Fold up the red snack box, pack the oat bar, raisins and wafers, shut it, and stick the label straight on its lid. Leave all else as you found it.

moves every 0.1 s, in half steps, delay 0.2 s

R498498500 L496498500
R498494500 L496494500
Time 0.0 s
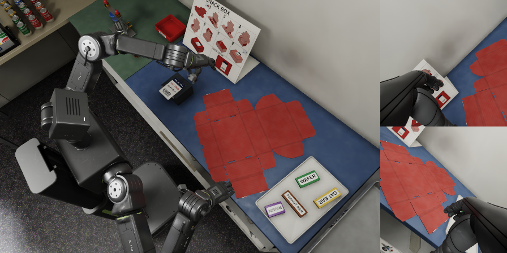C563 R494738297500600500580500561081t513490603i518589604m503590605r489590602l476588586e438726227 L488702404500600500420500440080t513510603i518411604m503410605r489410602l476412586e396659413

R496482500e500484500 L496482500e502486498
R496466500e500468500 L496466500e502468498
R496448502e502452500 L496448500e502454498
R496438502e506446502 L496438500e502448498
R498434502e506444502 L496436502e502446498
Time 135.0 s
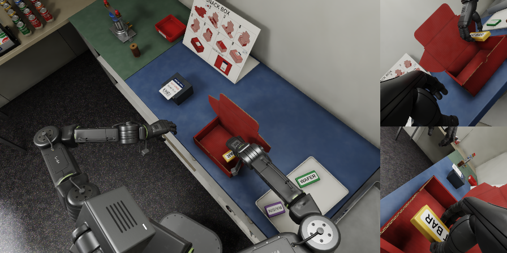C563 R512750344512599508442501581031t512515604i517558605m503558605r489558602l477555592e557686259 L447741359515598509415518450039t513486605i518434606m503434605r489434602l477432592e345702341

R426542580e433528596
R446574558t501516497r500498499
R469604533
R488612512
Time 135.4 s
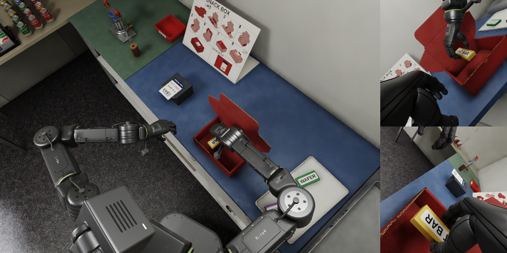C563 R498752359512599508439501580031t512515604i517558605m503558605r489558602l477555592e547689278 L447741359515598509415518450039t513486605i518434606m503434605r489434602l477432592e345702341

R500602502
R504578498
R504552496
R502530496
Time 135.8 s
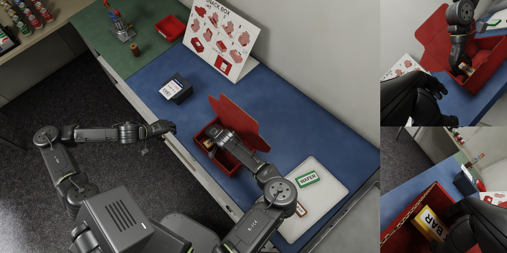C563 R493769364511599508439500579031t512515605i517558605m503558605r489558602l477555592e541699284 L447741359516598509415518450039t513486605i518434606m503434605r489434602l477432592e345701341

hold
hold
hold
hold
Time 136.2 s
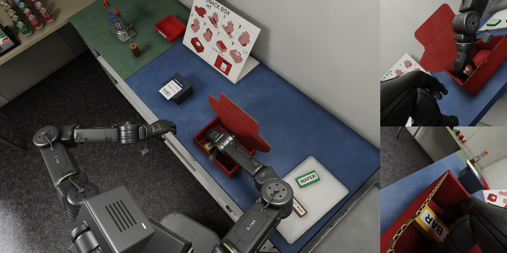C563 R494776364512599509439500579031t512515605i517558605m503558605r489558602l477555592e540703284 L447741359516598509415518450039t513486605i518434606m503434605r489434602l477432592e345701341

hold
hold
R502498496
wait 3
R500498496t501512498i500494499r500499500
Rt500504500i500498500m500499500
Rt500499500i500501500m500501500r500501500l500501500
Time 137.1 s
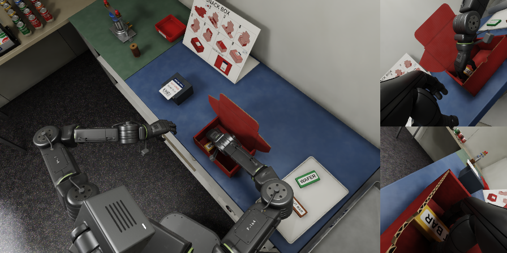C563 R494776364512599509439500579031t512515605i517558605m503558605r489558602l477555592e540703284 L447741359516598509415518450039t513486605i518434606m503434605r489434602l477432592e345701341

Rt500499500i500501500m500501500r500501500l500502500
Rt500499500i500502500m500502500r500502500l500503500
Rt500498500i500502500m500503500r500503500l500503500
Rt500495500i500506500m500507500r500507500l500507500
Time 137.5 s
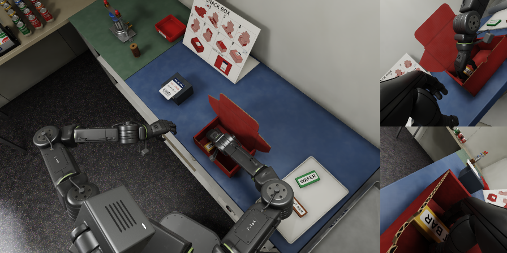C563 R494776364512599509439500579034t512513605i518560605m503559605r489559602l477555592e540703284 L447741359516598509415518450039t513486605i518434606m503434605r489434602l477432592e345701341

Rt500491500i500511500m500512500r500511500l499517500
Rt500488500i500516500m500515500r501514500l500518499
Rt500485500i500517500m500517500r501515500l500516497
Rm500513500r500515500l501510496
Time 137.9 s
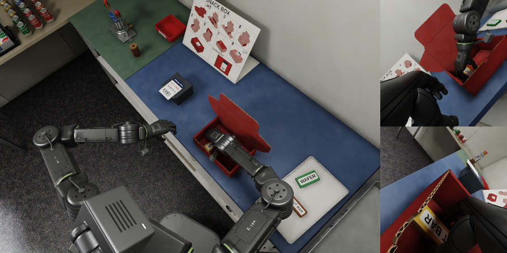C563 R494776364512599509439500579047t512508605i518566606m503567605r489566602l476565592e540703284 L447741359516598509415518450039t513486605i518434606m503434605r489434602l477432592e345701341

Ri500507499m500509499l500508496
hold
Ri500502500
hold
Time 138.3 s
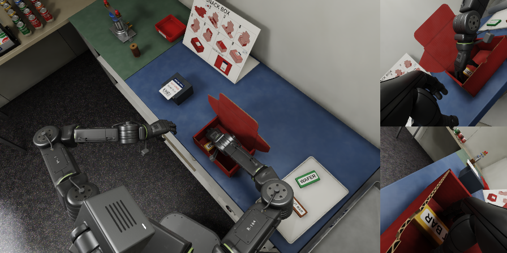C563 R494776364512599509439500579078t512493604i518584605m503585605r489585603l477581589e540703284 L447741359516598509415518450039t513486605i518434606m503434605r489434602l477432592e345701341

Rm500499500
R502496496
R504482494e504484500
R506464490
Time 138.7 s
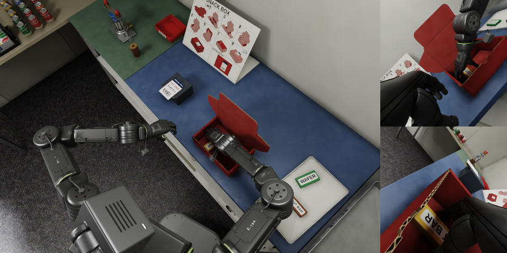C563 R494776364512599509439500579081t512493604i518586605m503586605r489586602l477583589e540703284 L447741359516598509415518450039t513486605i518434606m503434605r489434602l477432592e345701341

R513434482
R519408475
R525388467
R531384459e541432453
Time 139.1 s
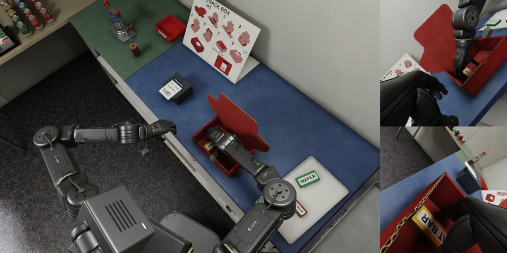C563 R495771363512599509439500579080t512493604i518586605m503586605r489586602l477583588e542700282 L447741359516598509415518450039t513486605i518434606m503434605r489434602l477432592e345701341

R546402439500502502500e548440435 Le502498502
R562430420498506502500
R575462402498508500500
R581482394498510500500
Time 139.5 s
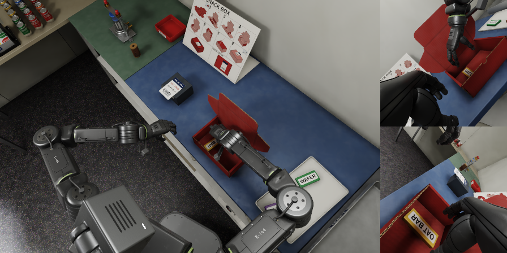C563 R500754357512599510439499580080t512493604i518586605m503586605r489586602l477583588e549689275 L447741359516598509415518450039t513486605i518434606m503434605r489434602l477432592e345701341

R583494390500512500500
R583500390500512500500
R583500390498512500500e528498371 Le502500502
R581500390498512500500e520498367
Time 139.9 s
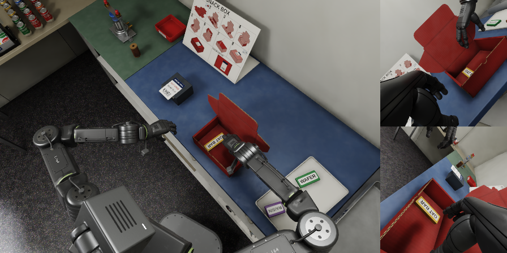C563 R513749341512599509444499583080t512493604i518586605m503586605r489586602l477583588e558686256 L447741359516598509415518450039t513486605i518434606m503434605r489434602l477432592e345701341

R581502388498514500500e510502364 Le502508500
R579502388498516500500
R579504386498518500500
R577504386498520500500
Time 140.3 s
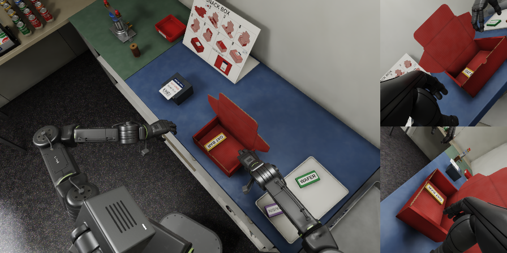C563 R527749323512599508450499586080t512493604i518586605m503586605r489586602l477583588e562686234 L447741359516598509415518450039t513486605i518434606m503434605r489434602l477432592e345701341

R575508384498524500500
R571514386498526500500
R563536400498524500500
R552560415500520500500
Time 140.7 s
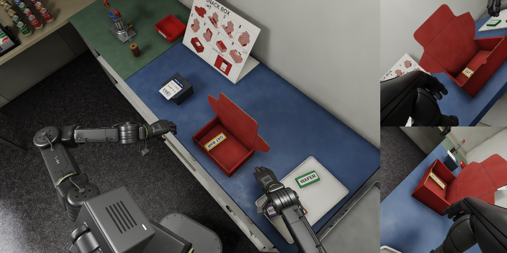C563 R540749305513599507460499592080t512493604i518586605m503586605r489586602l477583588e559689211 L447741359516598509415518450039t513486605i518434606m503434605r489434602l477432592e345702341

R538580439498514500500
R525586459498510500500
R515574474
R508554484500504500500
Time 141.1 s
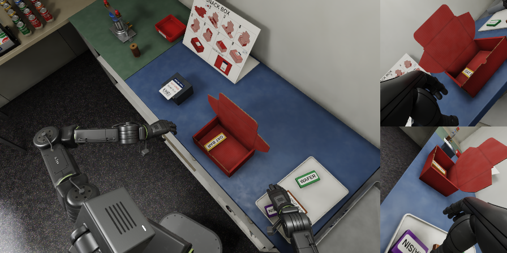C563 R549758290513599505471499596080t512493604i518586605m503586605r489586602l477583588e554691196 L447741359516598509415518450039t513486605i518434606m503434605r489434602l477432592e345702341

R504530490
hold
hold
R498500498
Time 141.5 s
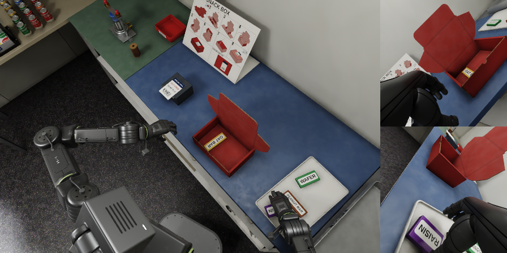C563 R551768287513599504474500596080t512493604i518586605m503586605r489586602l477583588e554692197 L447741359515598509415518450039t513486605i518434606m503434605r489434602l477432592e345702341

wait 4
R498498500
hold
hold
R498500500
hold
hold
hold
